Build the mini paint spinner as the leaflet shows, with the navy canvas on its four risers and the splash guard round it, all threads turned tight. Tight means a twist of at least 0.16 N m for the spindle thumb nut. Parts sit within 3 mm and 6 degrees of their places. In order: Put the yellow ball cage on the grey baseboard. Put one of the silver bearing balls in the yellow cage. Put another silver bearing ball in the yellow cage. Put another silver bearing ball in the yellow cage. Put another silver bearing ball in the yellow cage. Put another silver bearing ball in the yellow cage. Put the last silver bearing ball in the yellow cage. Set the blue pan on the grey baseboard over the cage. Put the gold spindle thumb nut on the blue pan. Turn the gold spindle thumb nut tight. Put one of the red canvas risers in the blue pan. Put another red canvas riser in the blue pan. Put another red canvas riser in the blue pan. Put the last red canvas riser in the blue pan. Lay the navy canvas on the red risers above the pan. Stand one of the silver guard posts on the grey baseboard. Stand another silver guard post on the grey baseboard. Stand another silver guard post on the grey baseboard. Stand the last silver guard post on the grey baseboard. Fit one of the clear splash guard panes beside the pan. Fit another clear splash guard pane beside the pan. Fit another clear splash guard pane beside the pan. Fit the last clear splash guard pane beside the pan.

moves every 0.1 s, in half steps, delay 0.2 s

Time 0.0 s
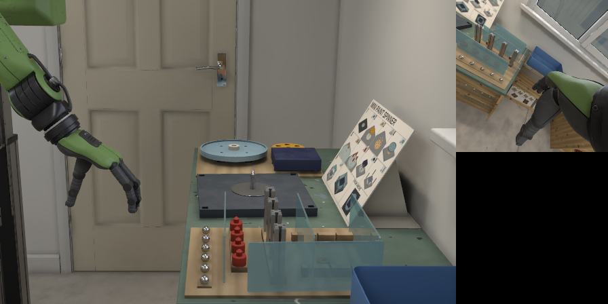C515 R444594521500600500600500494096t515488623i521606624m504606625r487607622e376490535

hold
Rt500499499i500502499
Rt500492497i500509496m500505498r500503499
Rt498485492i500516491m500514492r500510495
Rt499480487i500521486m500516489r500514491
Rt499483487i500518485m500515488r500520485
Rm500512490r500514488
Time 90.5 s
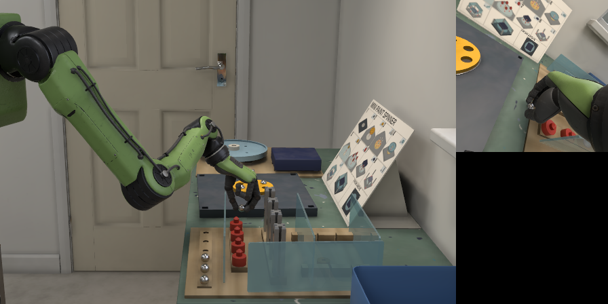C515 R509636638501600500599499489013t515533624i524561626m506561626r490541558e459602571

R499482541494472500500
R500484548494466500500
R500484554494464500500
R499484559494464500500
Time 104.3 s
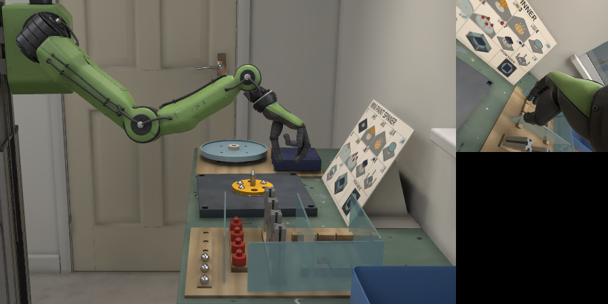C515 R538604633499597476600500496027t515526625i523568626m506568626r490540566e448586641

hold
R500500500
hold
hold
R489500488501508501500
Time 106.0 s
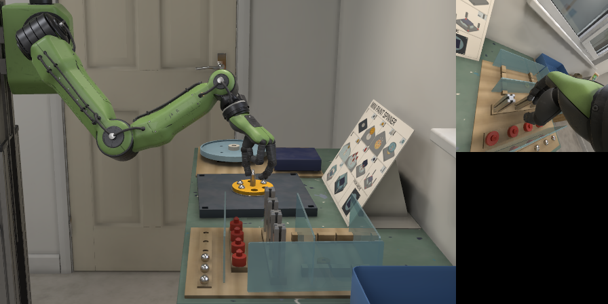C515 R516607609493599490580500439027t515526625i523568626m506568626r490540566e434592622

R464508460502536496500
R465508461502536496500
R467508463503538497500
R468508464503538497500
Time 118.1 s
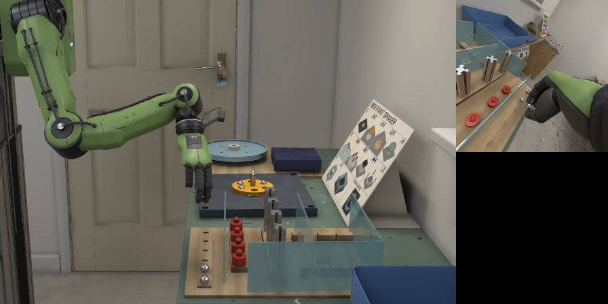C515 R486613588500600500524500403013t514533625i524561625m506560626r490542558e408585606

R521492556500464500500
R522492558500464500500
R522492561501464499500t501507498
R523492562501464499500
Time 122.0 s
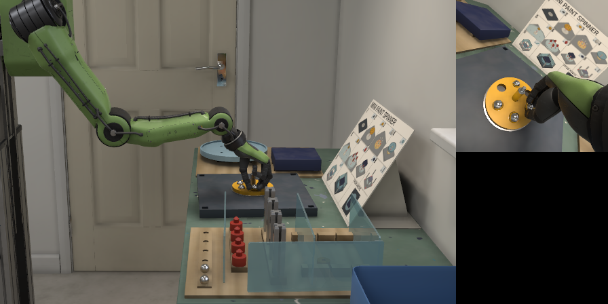C515 R519639682500600500598500520013t515533624i524562625m506560626r490542558e424594665

R501502499
hold
hold
Rt500505499i500497499m500498499
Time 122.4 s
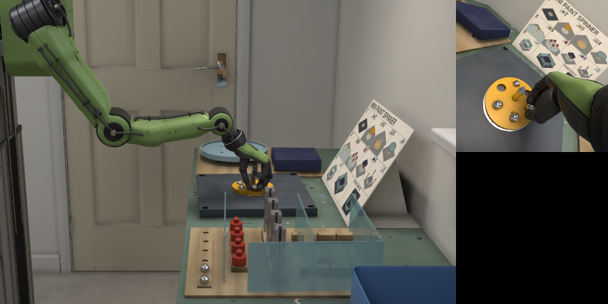C515 R520639682500600500598500520013t515532624i523561625m506559625r490542558e424593665

Rt500502500i500499500m500499500
Rt500499500i500501500m500501500
Rt500498500i500502500m500502500
Rt500496500i500503500m500504500
Rt500495500i500504500m500505500
Rt500493500i500504500m500507500r500499504
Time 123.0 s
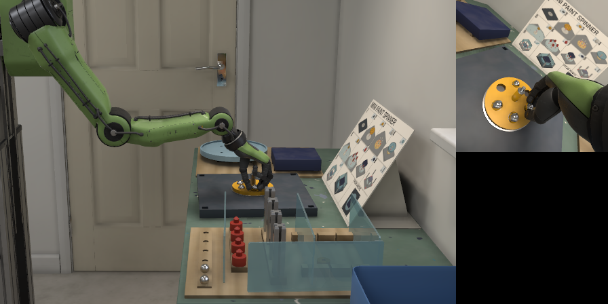C515 R520639682500600500598500520016t515531624i524563625m506561625r490542558e424593665

Rt500494500m500506500r500499505
Rt500495500m500505500r500499506
Rr500499504
Ri500501500r500499503
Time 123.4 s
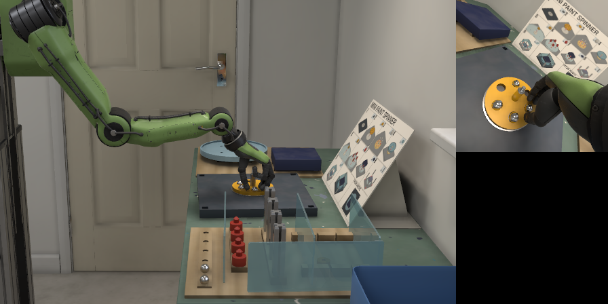C515 R520639682500600500598500520027t515525624i524567625m506568625r490541562e424593665

Rm500502500
Rt501504500i500499500m500498500
Rt501508499i499497500m500496499r500500497
hold
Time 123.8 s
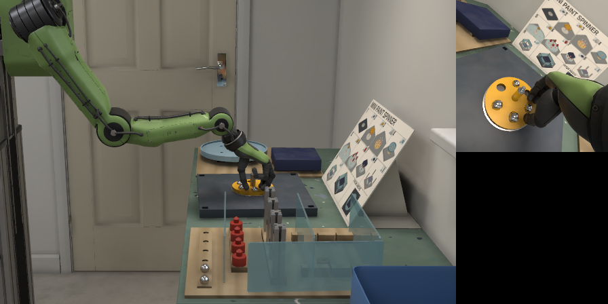C515 R520639682500600500598500520030t515524624i524568625m506570625r490540565e424593665

Rr500500497
Rt499496501i501503500m500501501r500500503
R500490500
R500470500500498500500
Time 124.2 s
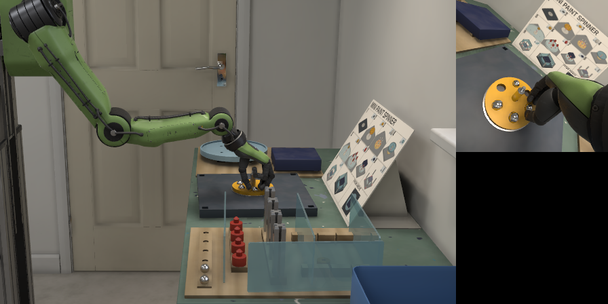C515 R520639682500600500598500520019t516531623i523565625m506566624r490540562e424593665

R500446500m500501500
R500428497t500499500
R498428491500502500500
R494444478500506500500i500499500
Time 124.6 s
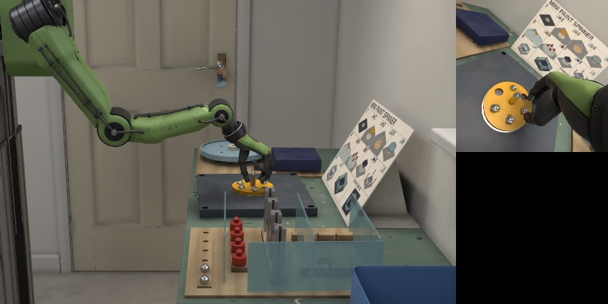C515 R519631682500600500598500521027t515526624i524568625m506568625r490540566e424593665

R490462458500512500500
R484470434500520500500
R478474415500528500500
R476478404501534501500
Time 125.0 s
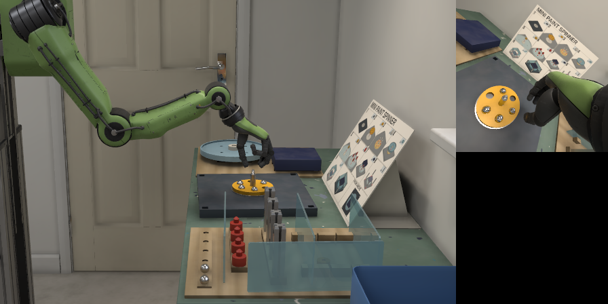C515 R518620675501600500599499514027t515526624i524568625m506568625r490540566e425593663

R473480398500536503500
R475478399499536501500
R476480404500536500500
R476480406500538500500
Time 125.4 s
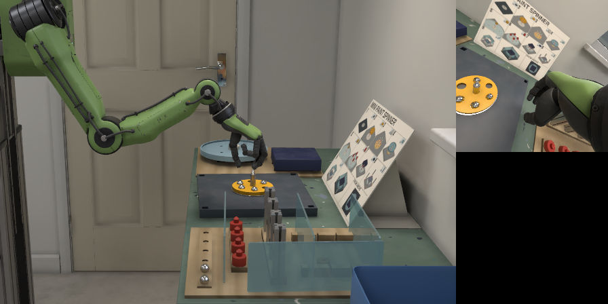C515 R512615655500600500599500489027t515526624i524567625m506568625r490540566e422595650

R477482408500538500500
R478482412499536501500
R478484415499536501500
R479486417500538500500
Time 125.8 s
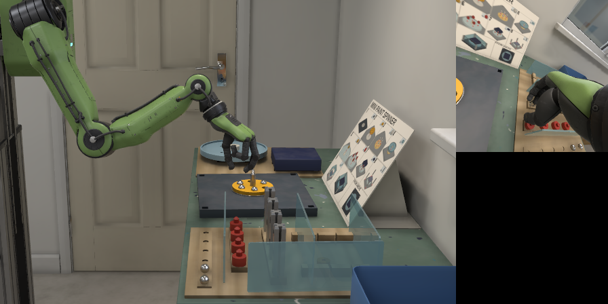C515 R507611635501600500592500461027t515526624i524567625m506568625r490540566e419595636

R479492419500538500500
R478496421499538501500
R479498422499536501500
R480498424500536500500
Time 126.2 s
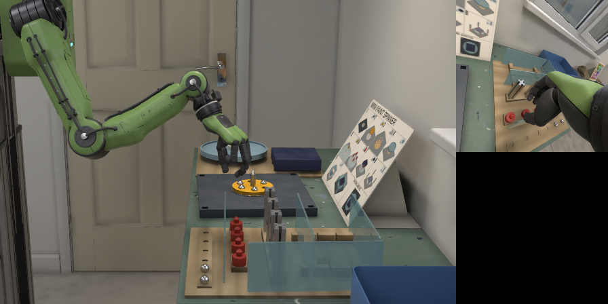C515 R503608618500600500578500437027t515526624i524567625m506568625r490540566e417592624

R480500427500538500500
R482500428500538500500
R481500431500536500500
R481500431499536501500
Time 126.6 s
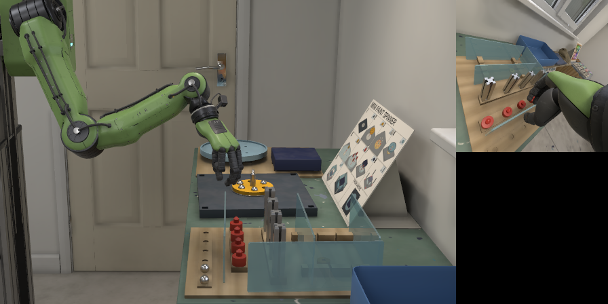C515 R499608602500600500557500418027t515526624i524567625m506568625r490540566e415588615

R483500432500536500500
R481500434500538500500
R481502434500538500500
R481502434500536500500
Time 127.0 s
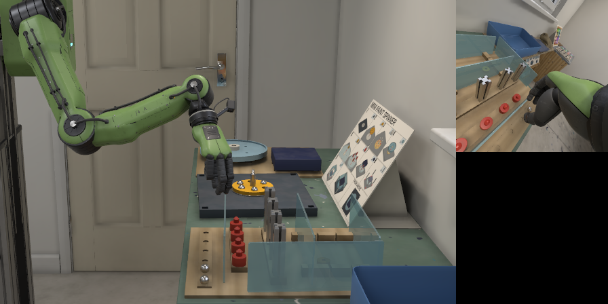C515 R496609589500600500536500407027t515526624i524567625m506568625r490540566e415583609

R480504435499536501500
R481508437500534500500
R485514444499526499500
R487524458499518499500
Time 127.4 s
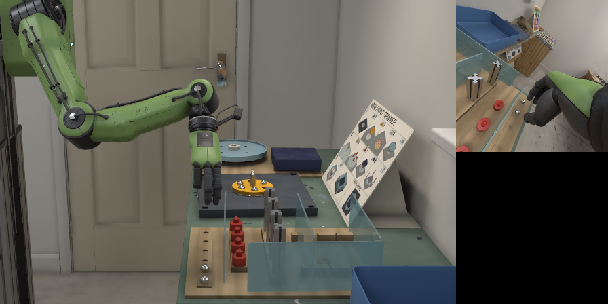C515 R492609575500600500508500400027t515526624i524567625m506568625r490540566e417579604

R490540471500506500500
R494562484500494500500
R495582494500482500500
R499592499500474500500
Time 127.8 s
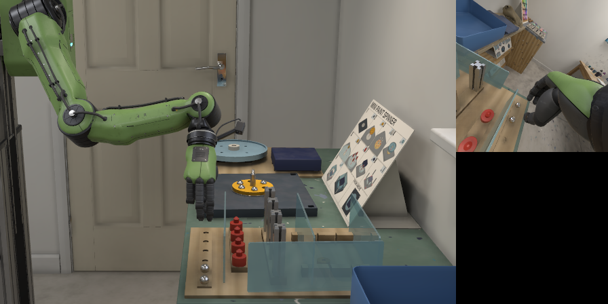C515 R489617564500600500495500400027t515526624i524567625m506568625r490540566e417577602

R500584500500474500500
R500564503500478500500
R500538503499486499500
R499516501
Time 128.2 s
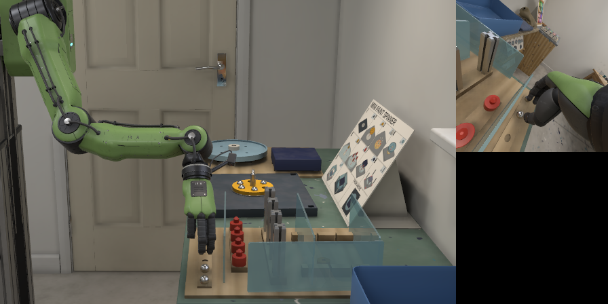C515 R489635564500600500512500401027t515526624i524567625m506568625r490540566e413582605

hold
R501500501500500500500
R501500501
hold
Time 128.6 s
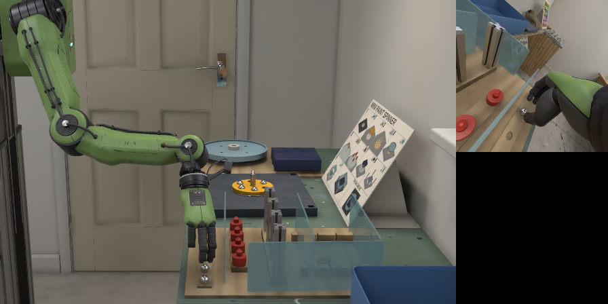C515 R489638564500600500516500401027t515526624i524567625m506568625r490540566e412583605

hold
hold
R499514501500494500500
R500530503500486500500
R500536503500486500500
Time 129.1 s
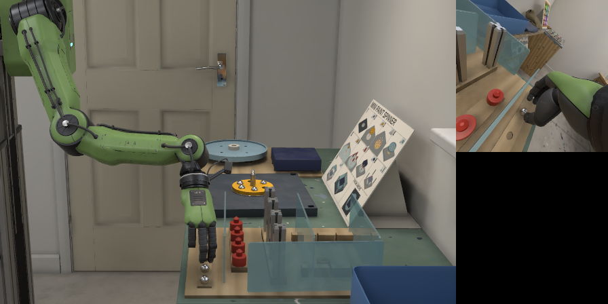C515 R489639564500600500517500401027t515526624i524567625m506568625r490540566e412583606

R499530501500488500500
R499518501
hold
hold
